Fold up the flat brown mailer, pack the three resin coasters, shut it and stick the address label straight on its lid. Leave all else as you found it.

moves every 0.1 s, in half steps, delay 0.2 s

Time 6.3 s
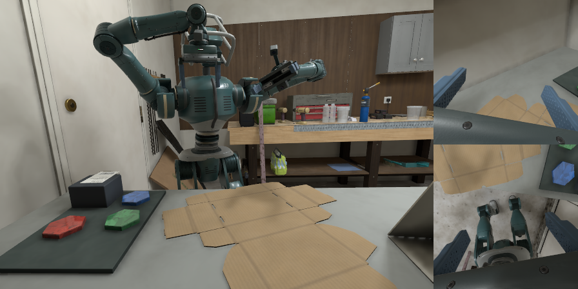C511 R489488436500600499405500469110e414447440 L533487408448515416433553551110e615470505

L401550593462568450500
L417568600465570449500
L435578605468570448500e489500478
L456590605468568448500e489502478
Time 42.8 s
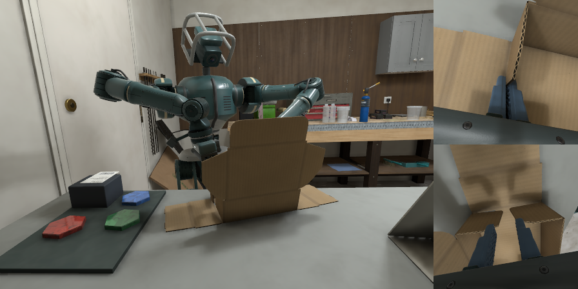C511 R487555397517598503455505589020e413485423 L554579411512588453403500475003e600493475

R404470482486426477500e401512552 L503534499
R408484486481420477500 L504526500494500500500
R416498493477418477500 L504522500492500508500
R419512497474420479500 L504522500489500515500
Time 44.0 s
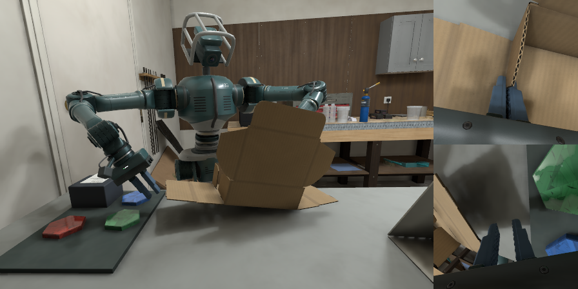C511 R452567395549587512413549496020e379498445 L554580411491585449406476476003e607496483

hold
R503500499
R502498501
hold
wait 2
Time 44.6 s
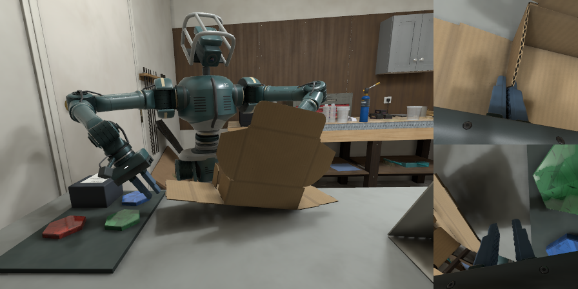C511 R452566395549587512413549497020e379498445 L554580411491585449406476476003e607496483

R530502501500500500504e512496486
R556504506500498500518e524492473 L500522500496500498500
R561508504498496499500e530500469 L500524500499500487500
R562510502497494497527 L498524499502500475500
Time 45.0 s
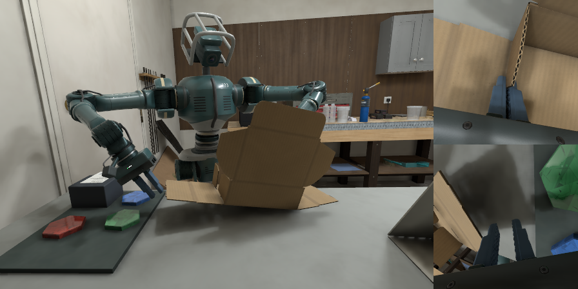C511 R457566396548587512413549496025e381497442 L554580411492585449406477476003e607496483

R567514500497490497500 L494524498501500470500
R559508494493488495514 L496524498500500474500e467502465
R562498496492486492500 L496524498498502484500e477504477
R569488496491484490500 L498522499e496514494
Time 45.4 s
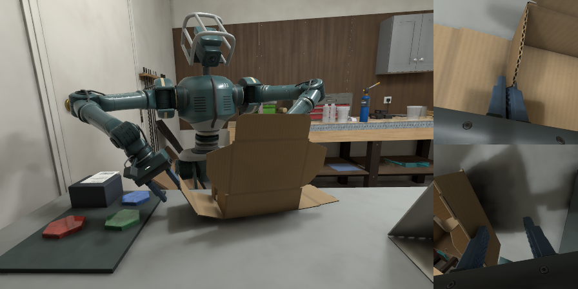C511 R471567396550586512415552487059e388499436 L554580411511588454403500476003e600493475

R574484500491492490500
R576488504490504492500
R578494506489508495500
R576504505488510497496e535490478
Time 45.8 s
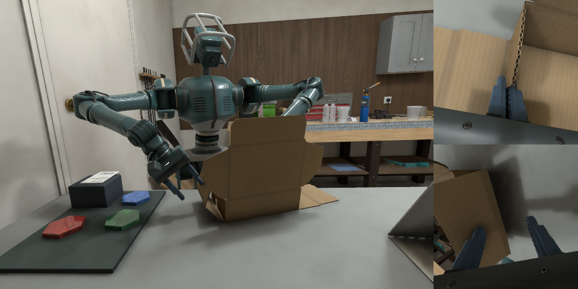C511 R487564397556583509420556480060e394499432 L554580411512588454403500476003e600493475

R574510505485512500500e540482476
R567514506480514507494
R546524504473514523500
R522530498466512540493
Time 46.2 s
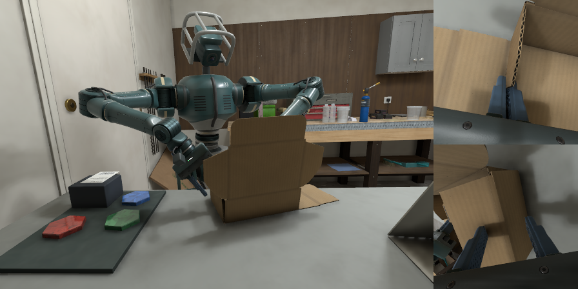C511 R501565399553584493416551479052e403496426 L554580411512588454403500476003e599492475

R508534492460510549500
R498544488460508550489
R491552490465506544500
R490556492472504532490
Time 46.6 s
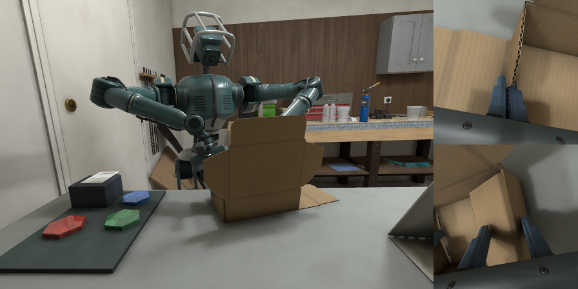C511 R502570398521591463404512476037e420489421 L554580411512588454403500476003e599492474

R488542493485502515500
R485536494497500507490
R479532493503502503490
R475528492503502503490
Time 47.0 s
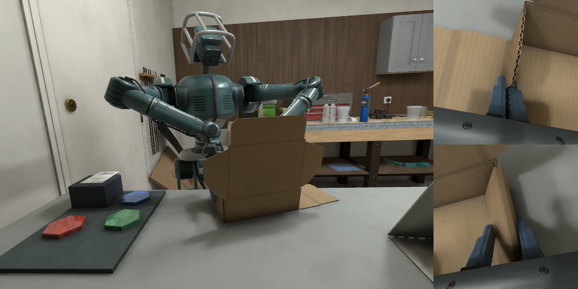C511 R501575397513587453403501475028e428491419 L554580411512588454403500476003e599492474

R467526491502502505490
R462524488502502505490
R463520489502504505490
R472520489501504507490 L504522500
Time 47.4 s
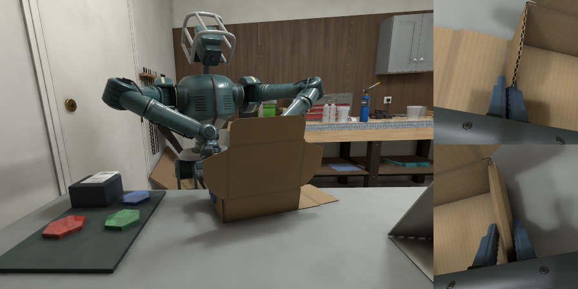C511 R499576397515588454403503474019e424492419 L554580411512588454403500475003e599493474

R479518489501504509491
R480518490501504509492
R480516490501504507493
R480516490501504507493
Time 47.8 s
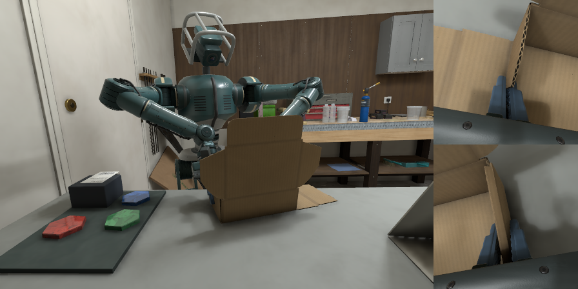C511 R498576397514588454403503475013e423492420 L553580411512588454403500475003e599493474

R482516491501504507494
hold
R479516489
R473516487e495500502
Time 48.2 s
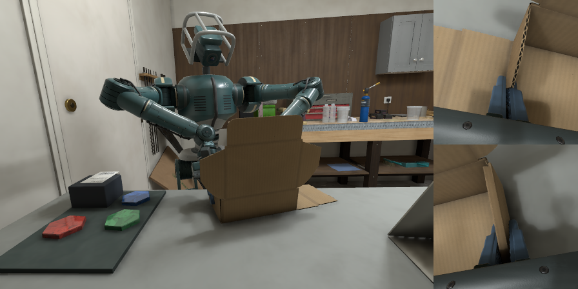C511 R497576397514588454403502475011e424492420 L554580411512588454403500475003e599493474

Re493496501
R473516487
R475516487500504504500
hold
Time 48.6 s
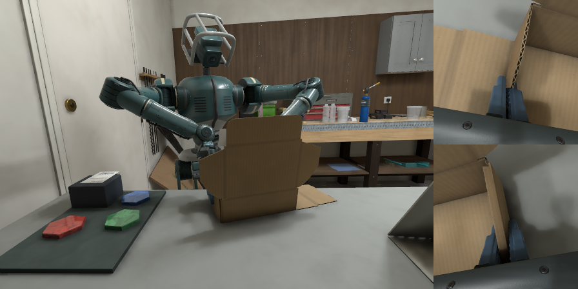C511 R497576396513588454403501475010e424490420 L553580411512588454403500475003e598493474

hold
R483520489501504503504 L508520501494502500504
R489526491
R492532492
R496536494
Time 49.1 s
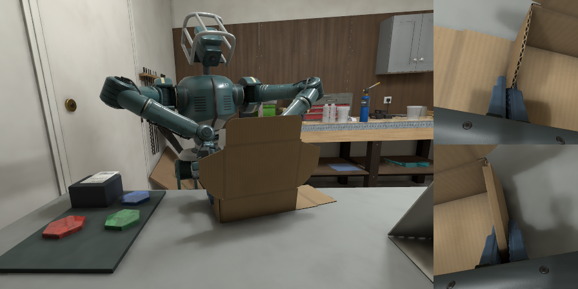C511 R496576396512588454403500475010e425491419 L553580411512588454403500475003e599493474

R502536496
R504532500
R504528500
hold
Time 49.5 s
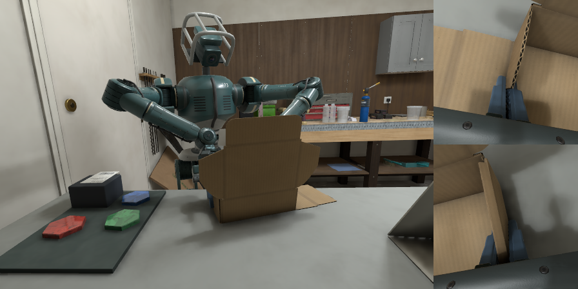C511 R497579396511588453403499476010e426493419 L553580411512588454403500475003e599493474

R504526500
hold
L503504497500500500500
hold
hold
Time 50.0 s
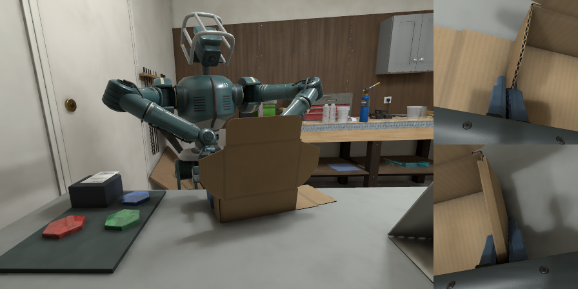C511 R497579396511588453403499476010e426493419 L553580411512588454403500475003e599493474

L502504496
hold
L501502498500500500500
hold
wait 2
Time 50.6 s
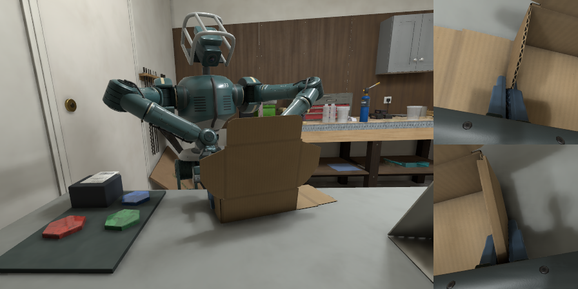C511 R497579396511588454403499476009e427493419 L554580411512589455403500476003e599493474

R503530499 L502502496500500500511
R501536498
R501538498
hold
hold
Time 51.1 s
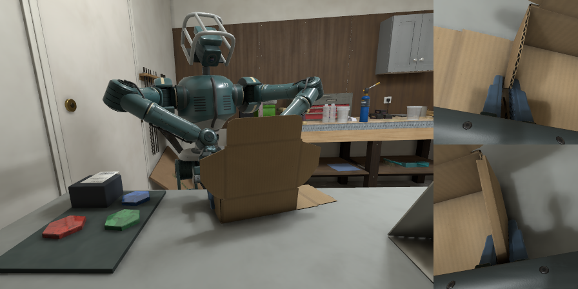C511 R497580396511588454403499476010e427493419 L554580411512589455403500476014e599493474

hold
hold
R501540498
R501544498
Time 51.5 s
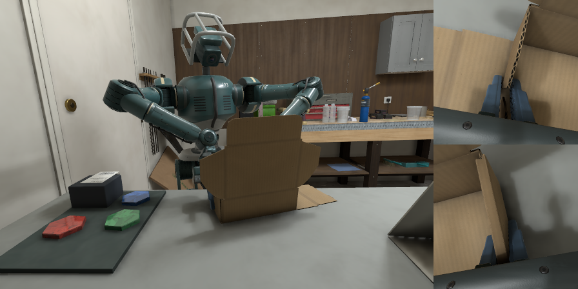C511 R497580396511588454403499476010e427493419 L554580411512589455403500476014e599493474

R501544498
hold
hold
hold
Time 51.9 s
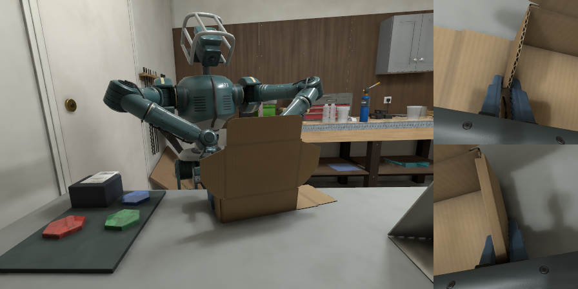C511 R497580396510589455403499476010e427493419 L554580411512589455403500476014e599493474

hold
hold
hold
hold
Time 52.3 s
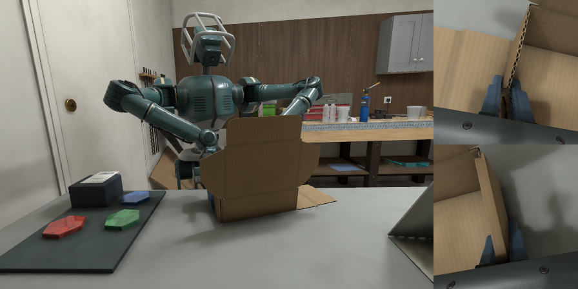C511 R497580396510589455403499476010e427493419 L554580411512589455403500476014e599493474

hold
hold
hold
hold
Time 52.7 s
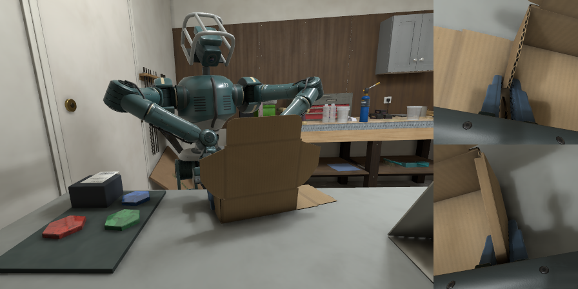C511 R497580396510589455403499476010e427493419 L554580411512589455403500476014e599493474

hold
hold
hold
hold
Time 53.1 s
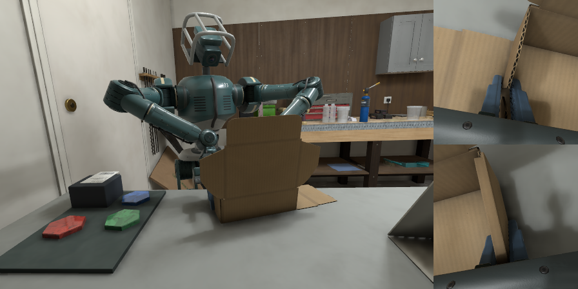C511 R497580396510589455403499476010e427493419 L554580411512589455403500476014e599493474

hold
hold
hold
R499538493493500497500
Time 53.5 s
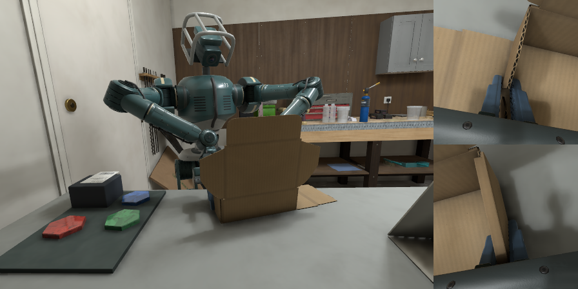C511 R497581396510589455403499476010e427493419 L554580411512589455403500476014e599493474

R495538491489500495500
R492536488485500494500
R489534485483500495500
R485534483480500496500
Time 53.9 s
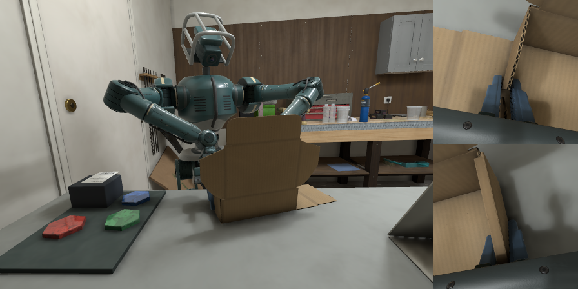C511 R497580396511588454403500476010e426493419 L554580411512589455403500476014e599493474

R482534482478500495500
R481534483
hold
hold
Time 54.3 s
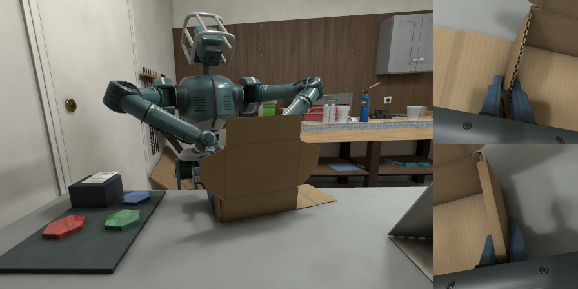C511 R497580395512586451403500476010e426494419 L554580411511589455403500475014e599492474

R480540485486500496508
R480542485
R480546485
R479548487487500499500
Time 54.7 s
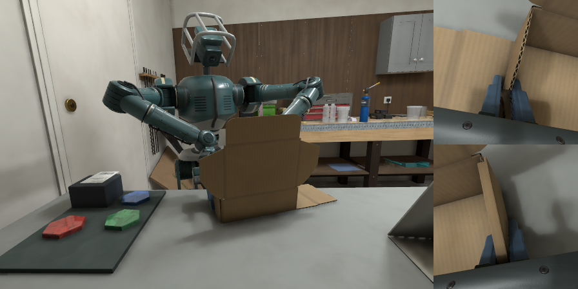C511 R497580395513586450403501476010e426494419 L554580411511589455403500476014e599492474

R478550486
R478554486
hold
hold
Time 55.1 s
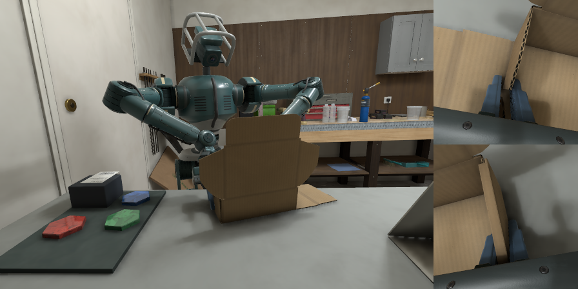C511 R497579395513585449403500476010e426494419 L554580411511589455403500476014e599492474

hold
hold
R478554486488502504490
R475554487487500510500
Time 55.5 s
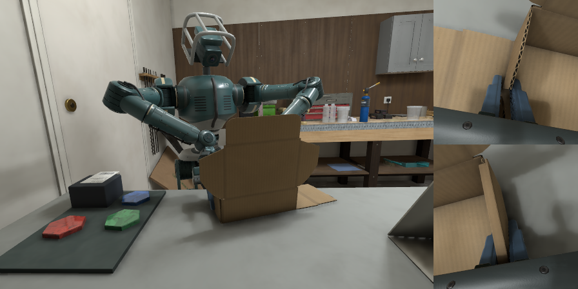C511 R497579395513585449403500476010e426494419 L554580411511589455403500476014e599493474

R475554487486500514500
R473552487485502515500
R473552487486502514500
hold
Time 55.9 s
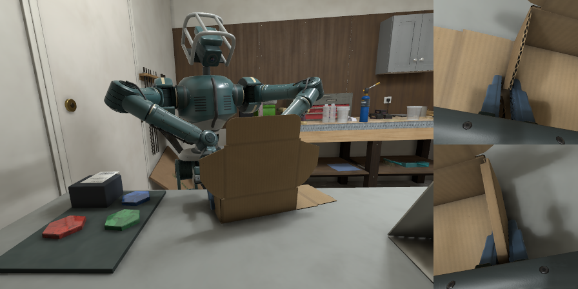C511 R497579395510585448404496474010e427494419 L554580411512589455403500476014e599493474

hold
R479544489491504507508
R482536491494504504500
R488528493497504501500
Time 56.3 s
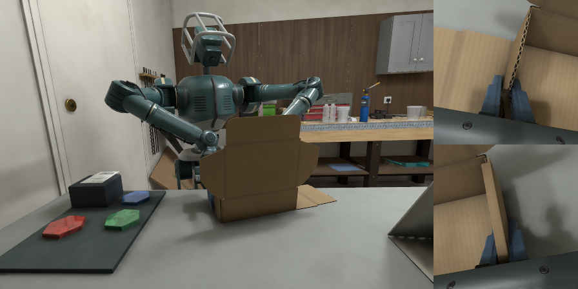C511 R497579395510585448404495474010e427494419 L554580411511589455403500476014e599493474

R492520494499504497508
R495512496502504494500
R497506497504504495500
R497504497
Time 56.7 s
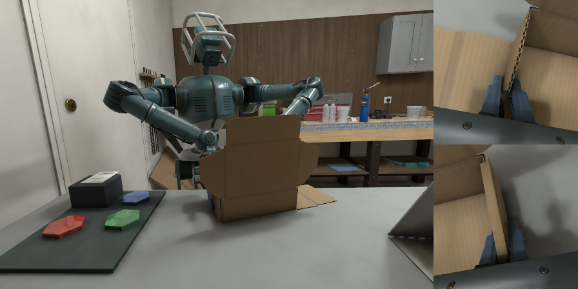C511 R497580395512587451403499475010e426494419 L554580410512589455403500476014e599493474

hold
hold
R498504495498500499510
R500504496498500499509
